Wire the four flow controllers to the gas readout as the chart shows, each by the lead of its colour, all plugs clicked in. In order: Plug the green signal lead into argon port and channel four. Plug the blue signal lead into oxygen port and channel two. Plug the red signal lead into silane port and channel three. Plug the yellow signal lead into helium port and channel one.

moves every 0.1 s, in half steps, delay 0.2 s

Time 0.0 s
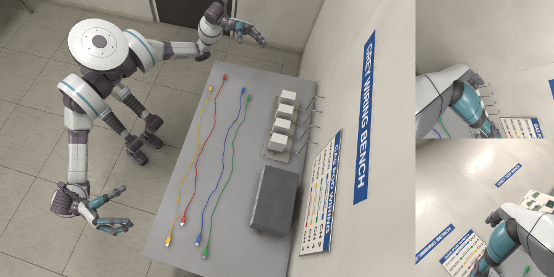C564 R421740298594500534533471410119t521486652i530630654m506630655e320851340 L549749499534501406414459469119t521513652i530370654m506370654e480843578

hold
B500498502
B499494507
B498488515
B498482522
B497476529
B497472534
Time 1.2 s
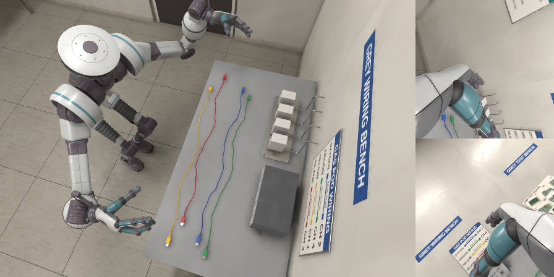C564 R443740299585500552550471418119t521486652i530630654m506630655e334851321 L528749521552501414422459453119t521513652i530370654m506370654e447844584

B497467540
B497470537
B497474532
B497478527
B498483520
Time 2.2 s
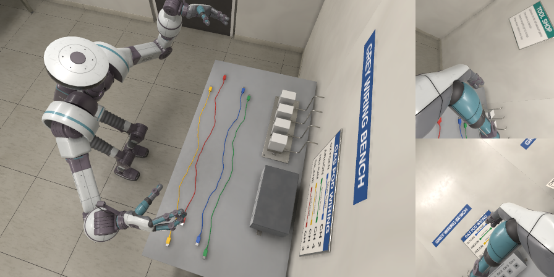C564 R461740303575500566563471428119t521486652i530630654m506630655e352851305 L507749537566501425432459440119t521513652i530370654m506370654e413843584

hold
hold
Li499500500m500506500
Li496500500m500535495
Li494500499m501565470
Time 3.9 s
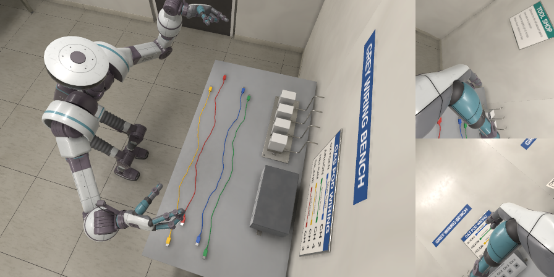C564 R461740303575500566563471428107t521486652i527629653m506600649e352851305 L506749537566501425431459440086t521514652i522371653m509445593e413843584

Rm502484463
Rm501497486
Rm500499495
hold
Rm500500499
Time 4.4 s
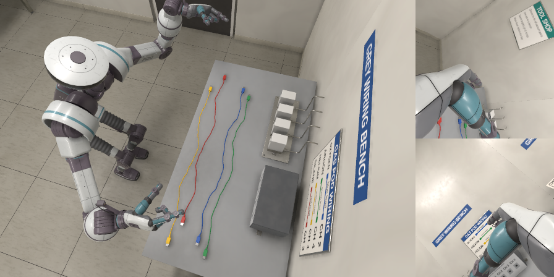C564 R461740303575500566563471428085t521486652i522629653m508554593e351851305 L506749537566501425431459440086t521514652i522371653m509445593e413843584

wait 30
R502504498496500502500t500501500i500492502 L505506493504502502500t500499500i500508502
R504508496492500505500t500505501i500488502 L510512485510504501500t500496501i500512502
R505512491489500509500t500508501i500487501 L518520476516506502500t500492501i500513501
R509516489485500512500t500509501i500489500 L523526469522510502500t500490501i500511500
R510520485481500514500t500510500i500490500 L528530461528512503500t500489500i500510500
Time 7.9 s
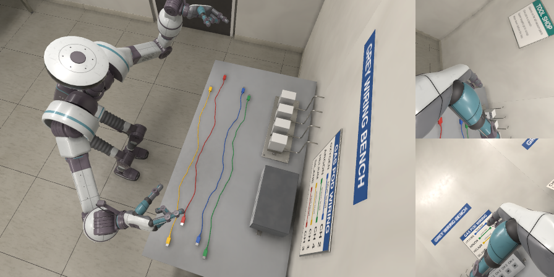C564 R461741302575505566564470429077t522490653i522619655m508554593e350849302 L508751534564506423431462439078t522511652i522381655m509445593e413842586

R512526483478500516500t500510500i500490500 L532534456530512503500t500490500i500510500
R514526480476502519500t500511500i500489500 L533536454532514503500t500490500i500511500
R516528480474502519500t500511500i500489500 L533536454535514504500t500490500i500511500
R516528482472500519500t500511500i500489500 L532536456535514504500t500489500i500511500
R516530482474500521500t500511500i500489500 L530532457532514503500t499489500i500511500
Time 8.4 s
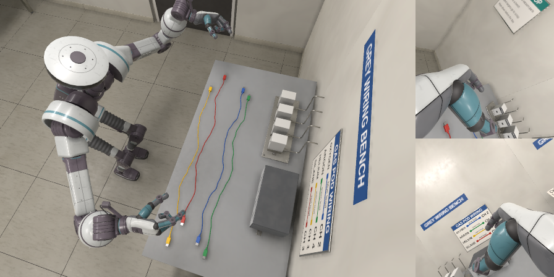C564 R465749298573528562568466435052t522506653i522602654m508554593e344839295 L516761523554529421424477439052t522494653i522398654m509445593e413831592

R514530482474502521500t500511500i501489500 L530530457532514503500t500489500i501511500
R514530482474502519500t500510500i501491500 L528530457534514502500t500489500i501509500
R516528482474502519500t500510500i500496500 L526528459534516502500t500490500i500504500
R516530482474502519500t500510500i500497500 L524526461532514503500t500490500i500503500
R516530484474500519500t500501500i500497500 L525524465532514503500t500499500i500503500
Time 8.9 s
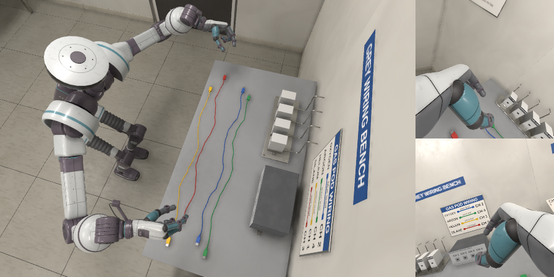C564 R469758293566555552574464444027t522523653i523586655m508554593e340826288 L523771512543555428417493445027t521477653i523414655m509445593e417814598

R516532484474500519500t501510498i502485497m500500497 L523524465534514500500t501490498i502514497m500500498
R516532482472502519500t500501500i500499500m500500501 L523524465534514500500t500499500i500501500m499500500
R516532484472502519500m500500501 L520522464532514503500m500500501
R518532484474500519500t500508499i500496499m500500499 L521522466532514503500t501491499i501505499m500500499
R518534484474500519500t500501500i500503500m500500501 L521522468534514502500t500500501i500497500m500500501
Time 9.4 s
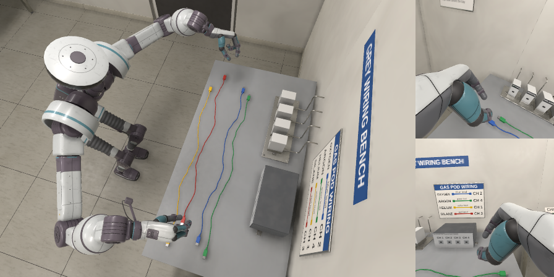C564 R473769287553579532581465453016t522531653i523581654m508554593e340815284 L529780502531578446410507458017t522469653i523419654m508445592e428807593

R518534484474502519500m500500501 L521522468534514502500t499500501i499496501
R516532484474502519500i499506501m500500501 L519520468534514502500t499503501m500500501
R517534486474500519500 L519520466532514503500
R519536486474500519500 L519520468532514503500
R521538486474502519500 L519522468534514502500
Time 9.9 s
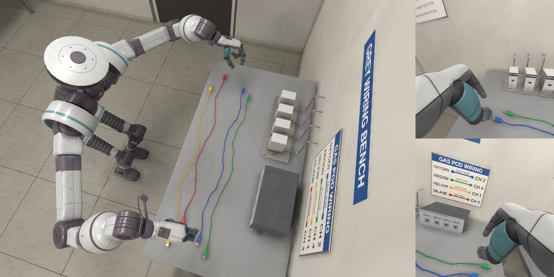C564 R477778282539591513586469460016t522532653i523583654m509554593e345809283 L534786495524592468405515473016t521468654i523416655m508445593e442806582

R519538486474502519500 L519522468534512502500
R519538488474500519500 L519520468534512502500
R519538488472500519500 L519520466532514503500
R519540486472500519500 L519520466532514503500
R521542486474500519500 L519520468535514504500
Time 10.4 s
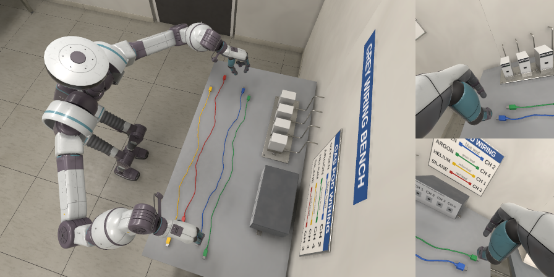C564 R482789277520597487592477467017t522532653i523584654m509554593e353807283 L539793487518598498402518492016t521467654i523416655m509445593e453804570

R521542486474500519500 L517518466535514504500
R521544486474502519500 L516518464534514502500
R521546488472502519500 L517518466532512503500
R519548488474500519500 L517522468532512503500e526482461
R519546490476500517500 L519532468532514503500
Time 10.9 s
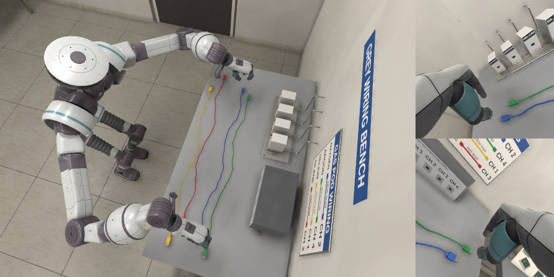C564 R486800272504594466594485470017t522532653i523584654m509554593e361807285 L544798480516596525401514509016t521467654i523416655m509445593e462801558

R519544490477500514500 L519542470532512503500
R517542492479500514500 L519554474528510503500
R513540493483500512500 L520560480522510502500
R512536495485500510500 L519556486518508502500
R510530495489500507500 L515546492514506501500
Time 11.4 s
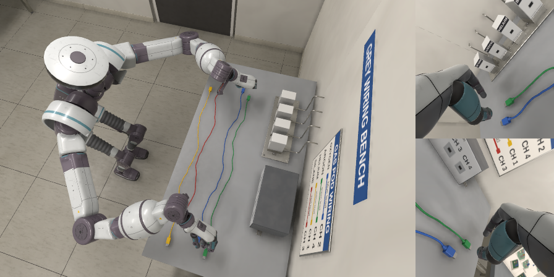C564 R491811269490585448596494472017t522532653i523584654m509554593e367810288 L549808473516586549403506522016t521467654i523416655m509445593e467801548

R508526497492500505500 L509536493508504499500
R506518497494500505500 L506528495504502500500e500504498
R504510500 L502514500502502500500
hold
L500500500
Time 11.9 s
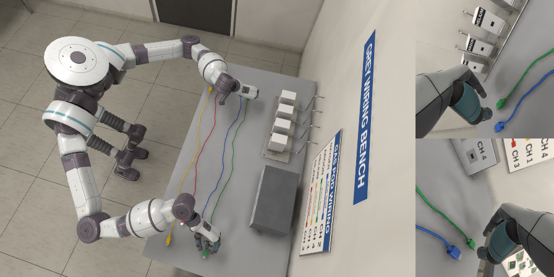C564 R493818267485579441596497472017t522532653i523584654m509554593e370811289 L552818472518580557404503527016t521467654i523416655m509445593e467803547

hold
R500502500
R498506500 L500506500
R498512500 L498514500
R498520498 L498524500
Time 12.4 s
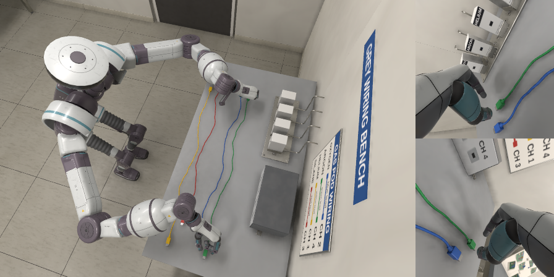C564 R493819267485579441596497472017t522532653i523584654m509554593e369812289 L552819472518581556404503527016t521467654i523416655m509445593e467803547

R498526498 L500530498
R498528498e488504497 L500532498502502502500
R498526498 L500530500
R498520498 L500524500500500500500
R498516500t500501500 L500520500t500496500i500503500
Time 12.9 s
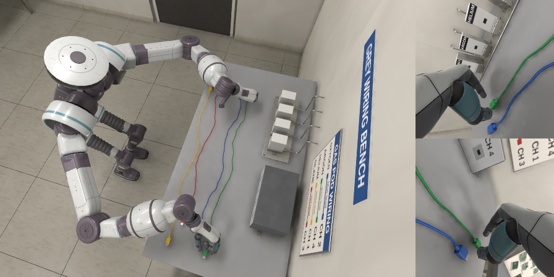C564 R492825267485579441596497472017t522532653i523584654m509554593e367813289 L552826471518580557404502528016t521467654i523416655m509445593e466806547

R500512500t499505500i500497500 L500514500t500493500i501506500
R500508500 L500510500t500493500i501506500
R500504500t500504500i501497500 Lt500494500i501506500
R500502500t500503500i500497500 Lt500495500i501506500
Rt500503500i500497500 Lt500494500i500506500
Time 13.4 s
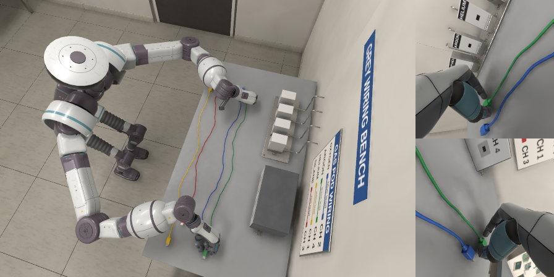C564 R492828267485579441596497472011t521537653i523581654m509554593e366814289 L552830472518580557404502528006t521460654i524423655m509445593e465808547

Rt500503500i500496500 Lt500497499i500503499
Rt500503500i500496500 Lt501492497i501508497m500500497
Rt500503500i500496500 Lt502490496i502510496m500501496
Rt500503500i500495500 Lt501494498i501506498m500500496
Rt500503500i501494500 Lm500500496
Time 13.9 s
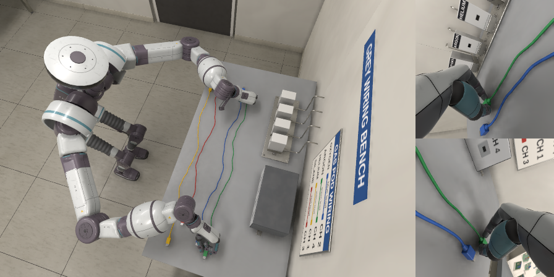C564 R492828267485579441596497472005t521541653i523578655m509554593e366814289 L552830472518580557404502528002t521458653i524425655m509446590e465808547

Rt501500500i500498499 Lm500500496
Rt501505499i501493498m500500499 Lm500500496
Rt501510497i502489496m500499496
Rt501514496i502486496 Lm500500496
Rm500500496
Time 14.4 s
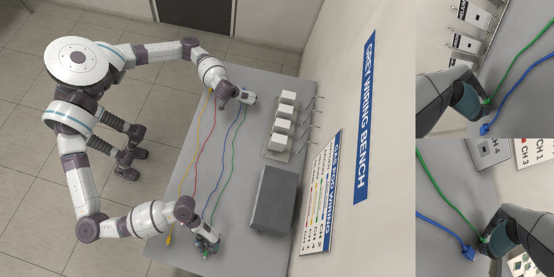C564 R492828267485579441596497472002t521542653i524575655m509554591e366814289 L552830472518580557404502528002t521458653i524425655m509445585e465808547

Ri502486496m500500496 Lm500500497
Rm500500496
R500502500t502513496m500500496
R500492502500498500500m500500496 L502490498500502500500
R502480504500494500500 L502478498500506500500
